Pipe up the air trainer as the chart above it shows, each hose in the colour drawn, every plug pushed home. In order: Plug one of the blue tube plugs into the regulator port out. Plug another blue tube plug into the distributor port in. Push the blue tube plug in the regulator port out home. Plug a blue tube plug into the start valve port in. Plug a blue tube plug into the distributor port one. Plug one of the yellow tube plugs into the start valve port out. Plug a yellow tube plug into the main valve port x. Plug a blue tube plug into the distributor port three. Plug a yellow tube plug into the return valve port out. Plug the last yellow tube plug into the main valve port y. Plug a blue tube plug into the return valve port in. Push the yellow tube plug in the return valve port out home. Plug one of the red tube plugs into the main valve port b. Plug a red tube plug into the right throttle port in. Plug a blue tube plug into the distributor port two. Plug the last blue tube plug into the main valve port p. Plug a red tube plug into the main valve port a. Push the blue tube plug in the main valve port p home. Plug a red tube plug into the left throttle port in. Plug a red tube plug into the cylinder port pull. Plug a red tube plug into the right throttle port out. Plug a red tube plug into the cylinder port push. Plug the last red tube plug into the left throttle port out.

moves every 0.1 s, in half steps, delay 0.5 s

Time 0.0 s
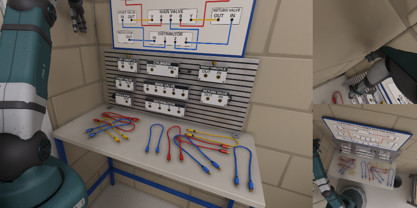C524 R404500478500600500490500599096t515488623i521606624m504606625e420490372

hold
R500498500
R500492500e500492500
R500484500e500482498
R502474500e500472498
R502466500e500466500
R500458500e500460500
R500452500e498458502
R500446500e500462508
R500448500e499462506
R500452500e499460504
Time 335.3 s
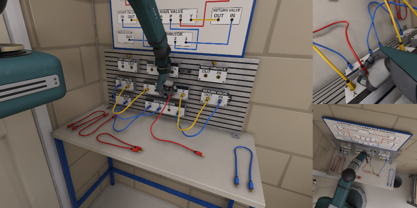C524 R522575450571570509431568525001t520534607i520557608m506545562e470455390

Rt501518489i502484489
R503500505t501519488i502482487
R504498509t501520488i503481487
R507494513
R507494513502500498500
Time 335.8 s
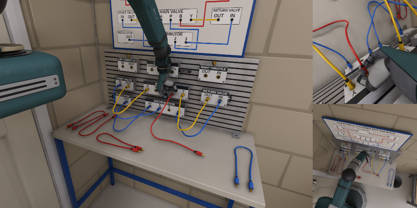C524 R522575451571570509431568525001t520535607i520557607m506545562e470456390

R509496515504498497500
R510494518
R510494520
R513494524
R515494526
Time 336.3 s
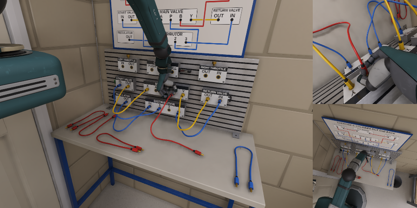C524 R522575452571570509430567525000t520536606i519557607m506545562e470457391

R516494527
hold
hold
hold
R514492520
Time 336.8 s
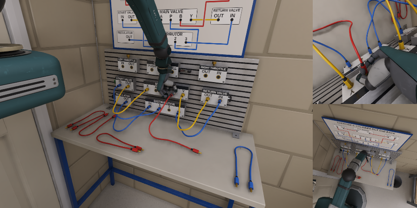C524 R523575453571569510431568524000t524536605i519557607m506545562e470458391

R516492517
R518492517502502500500
R519490515
hold
hold
hold
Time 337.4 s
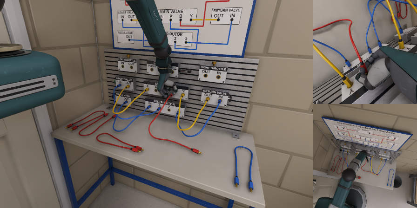C524 R523575453571569510431568524000t525537605i519557608m506545562e470458391

R517492515502504500500
R519492513
R520492510
R520490510
hold
R512494510502504500500
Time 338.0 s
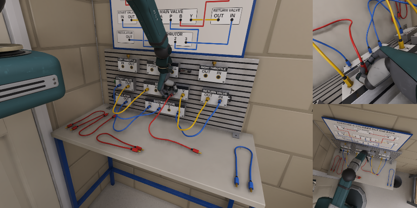C524 R523575453571569510431568524000t525538605i519559608m506545562e470458391

R512494510
hold
hold
hold
R513494514
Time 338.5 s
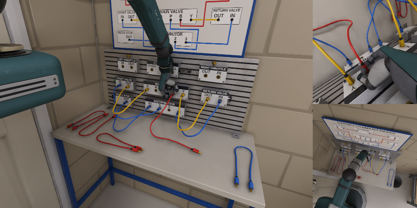C524 R524574453571570509431568524000t521539604i518560609m506545563e471458391

hold
R513494516
R516494517
R516494519
hold
hold
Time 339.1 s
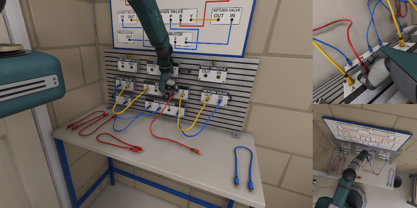C524 R524574453571570509431568525000t521539604i518560609m506545563e471459391

R511494514
R508496509
R503498505502504500500
R498498502
R496500499
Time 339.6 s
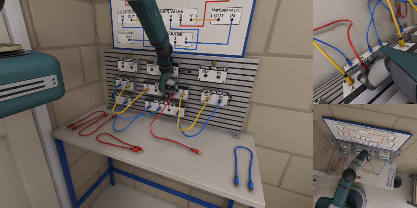C524 R524574453571570509431568525000t521539604i518560609m506545562e471459391

R493502495
hold
hold
hold
R500498500500500500500
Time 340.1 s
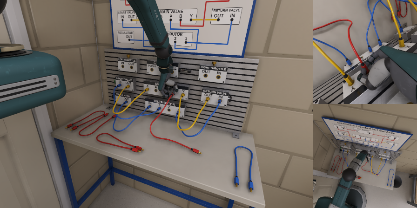C524 R524574453572569510431568525000t521538605i518559609m506545562e470458391

hold
hold
R498500498
R500500500
hold
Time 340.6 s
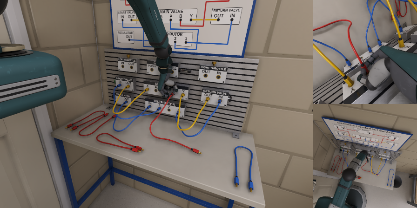C524 R524575453572569509431568526000t521537605i518558609m506545562e470457391

hold
hold
Rt500513492i503485491
R497500496t500504498i501495498
R495500495t500499500i500501500
Rt500496502i499503500
Rt500495501i499505499
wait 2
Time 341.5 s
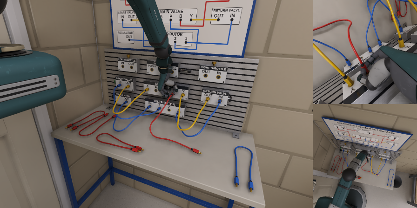C524 R524574453572569510431568526000t521537605i519559609m506545562e470457391

Rt499500499m500499504
R498498500t498500499i500500499m500499506
R489490498500498500500m500501507
R478482492t498498500i500501499m500500506
R469478476500498500500m500500506
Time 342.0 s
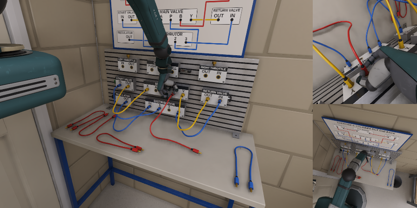C524 R523575453572569509431568526008t521531607i517564609m506545562e470457391

R464480460t499496501i500502500m500499504
R462482451m500500502
R466486452i500501500m500500501
R480492469m500500501
hold
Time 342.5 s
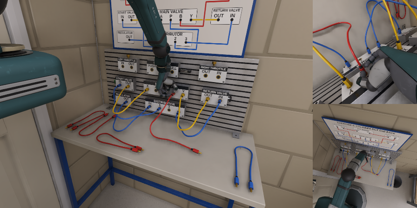C524 R520572451571569510431568526009t518531606i518565608m506544570e468452390

hold
hold
R502492471502514502500
R505482444507530505500
R509476431509538504500
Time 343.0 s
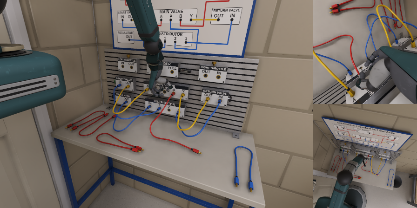C524 R512569441572569511431568525012t518527607i518566608m506544574e465443386

R511478431509538504500
R511478433509538504500
R511478433507540507500
R511478433507538507500
R511480435509538504500
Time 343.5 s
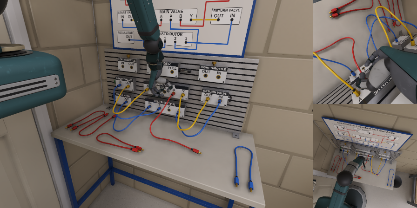C524 R513566434571570503434565537012t518527607i518566608m506543574e466437382

R511480435509538504500
R511480435509538504500
R510480437509538504500
R512480436509538504500
R512480436509538504500
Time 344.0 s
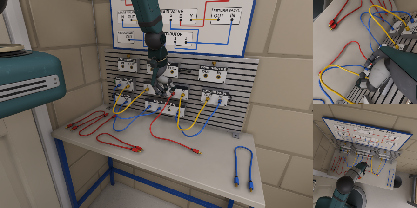C524 R515561416566574485449559563013t518527607i518566608m506543574e467428372

R512480436509538504500
R512480436509538504500
R512480438511538502500
R512480438511538502500
R512482438509538502500
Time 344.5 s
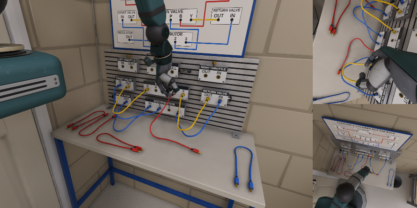C524 R517556399555578470472551581013t518527607i518566608m506543574e468421362

R512482438509538504500
R512482438511538502500
R512482438511538502500
R513484442511538502500
R516492448511538502500
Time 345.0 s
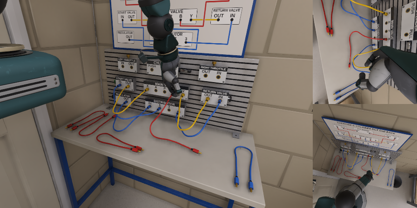C524 R519551383541583461501542591013t518527607i518566608m506543574e467416353

R517500454511536502500
R519512462512536500500
R523524471514536499500
R530542486516536499500
R535560501518534498500
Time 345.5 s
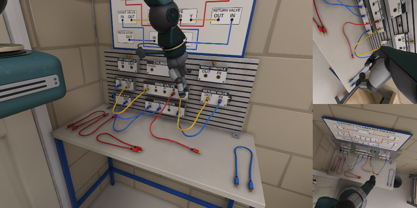C524 R521547368524588458532533589013t518527607i518566608m506543574e466412344

R538578515520534498500
R542590524522532498500
R543594530524532495500
R541596533524532495500
R541596533524530497500
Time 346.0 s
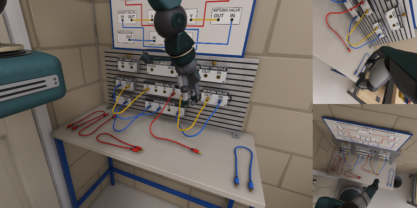C524 R526553362511593464559523577013t518527607i518566608m506543574e475418343

R542596535524530497500
R542594535526530497500
R539594533526528497500
R528590537522522498500
R515582544518512498500
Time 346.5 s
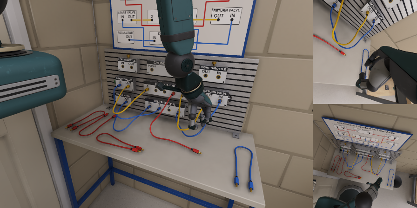C524 R537577369504598481580508559013t518527607i518566608m506543574e493440351

R500566551510502498500
R488550553504492499500
R487528535
hold
hold
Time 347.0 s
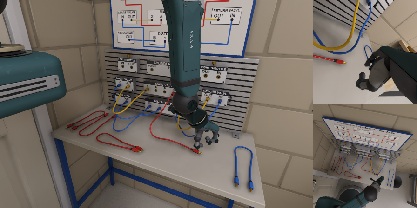C524 R546601378502600501592497539013t518527607i518566608m506543574e502466356

hold
hold
hold
R495512517500496500500
R490524531500492500500
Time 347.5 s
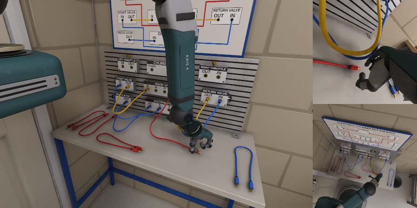C524 R545610387503600504591496541013t518527607i518566608m506543574e501473361

R488528531500492500500
R492524522
R494522511
R499518504
R498512502
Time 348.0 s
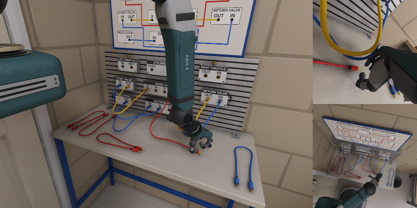C524 R544611388503600504591496542013t518527607i518566608m506543574e501474362

hold
R500502500t500505500i500495500
hold
Ri500495500
Ri500495500
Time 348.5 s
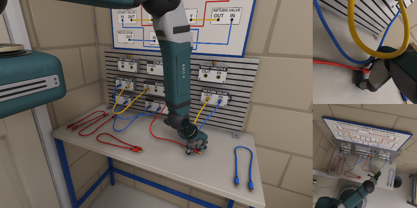C524 R543618393502600504589496545013t518527606i518566608m506543574e500480365

Rt500500499i500497498
Rt501508495i502490494m500500497
Rt502516491i504484489
Rt502518491i503484490m500500497
Rt502517493i503484492m500500497
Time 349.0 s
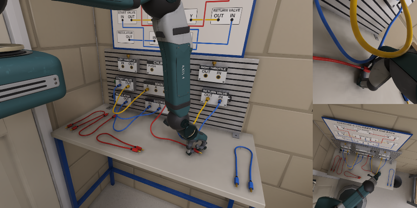C524 R542618393502600504589496545006t517531606i518562608m506543574e500480365

Rm500500497
Rt502516493i503483491m500500497
Rt502516491i503482488m500500497
Rm500500497
hold
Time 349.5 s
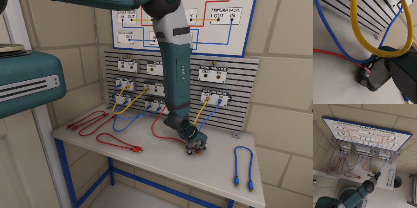C524 R542618393502600504589496545000t518536603i519558606m506543571e500481365

R503494493m500500497
R507480482500502498500
R515464464498504498500
R522452445494506499500t503516492i504481487m500501499
R521440433490502500500
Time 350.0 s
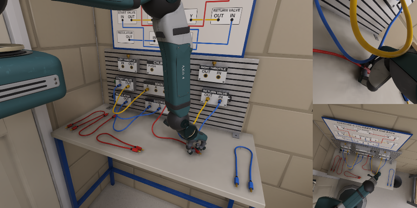C524 R542618393502600504589496545000t518537604i519558607m506544566e500481365

R515432434485496499500
R503432444479486498500
R490436459475476499500
R484442473475472499500
R484444481476470501500
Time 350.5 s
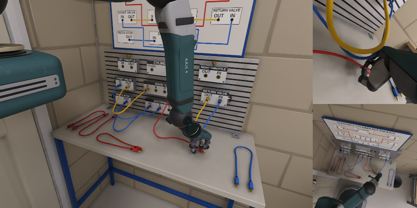C524 R546610384504600501590496543000t518537604i519558608m506544563e502470358

R487448488476468501500
R493452497478468500500
R499456506480468500500
R507456513480466500500
R509458516480466500500
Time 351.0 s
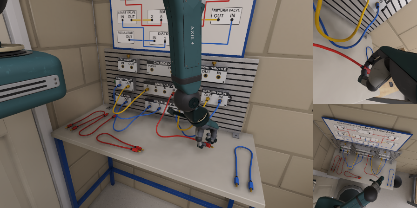C524 R545594373506599486583503556000t518537604i518558607m506545563e500456353

R510458520482466500500
R510460520482466500500
R510460520482466500500
R510460520482466500500
R508460519482466500500
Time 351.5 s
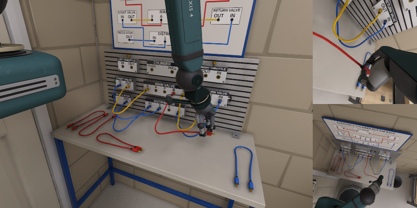C524 R544582372514594469563516576000t518536605i518557607m506545563e494444353

R510460518482466500500
R510460518484466499500
R510458520484466499500
R508460519484466501500
R510458518484466501500
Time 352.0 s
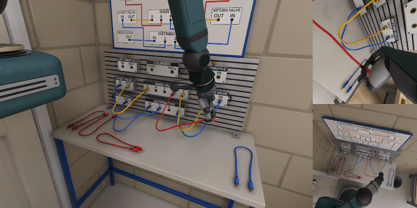C524 R547570378527587459535531589000t519536605i518557607m506545563e488436354

R511460516484464501500
R512462518484464499500
R511466522485464499500
R511472524486464501500
R513478526486464501500
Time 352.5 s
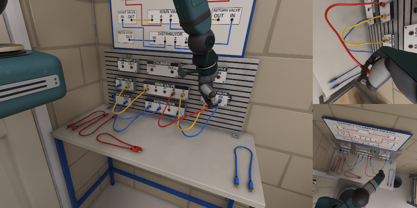C524 R550559382541581457507544589000t519536605i518557607m506545563e484431355

R514482530486464501500
R513486534488464500500
R513492536488464500500
R516498538488464500500
R516500540488464500500
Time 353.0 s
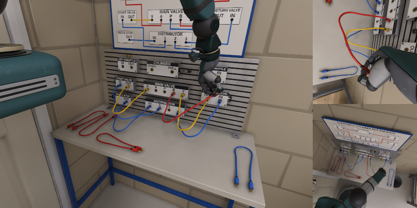C524 R554550388554575462478556580000t519536605i518557607m506545563e482429356

R516502542488462500500
R516502542490462500500
R516502542490464500500
R517502544490464500500
R519502545490462500500t500516492i504481487
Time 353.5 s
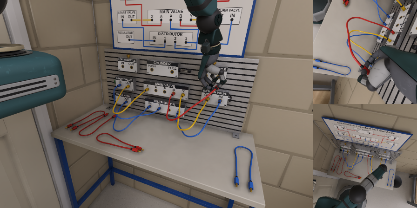C524 R558547398565571473455564561000t519536605i518557607m506545563e483434361

R520502549492468502500
R523500555494478501500
R524500556498488500500
R525500552
R518500539
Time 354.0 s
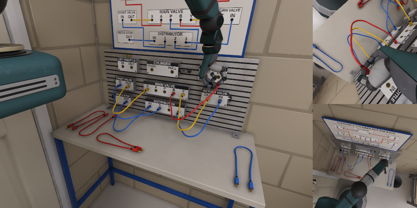C524 R563548410571570490438569536000t519536605i518557607m506545563e485442366

R508500521500500500500
hold
hold
hold
hold
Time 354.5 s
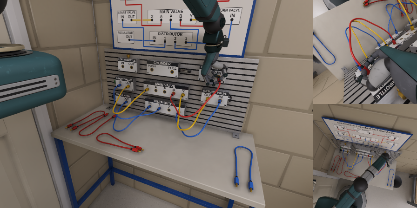C524 R569548423571570497432570525000t518536605i519557607m506545563e488454373

hold
hold
hold
hold
hold
hold
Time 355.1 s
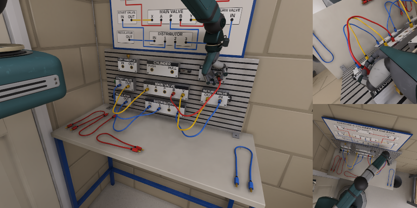C524 R569548425571570497432569525000t518536605i519557607m506545563e488455373

hold
hold
hold
hold
hold
Rt502516492i504481486
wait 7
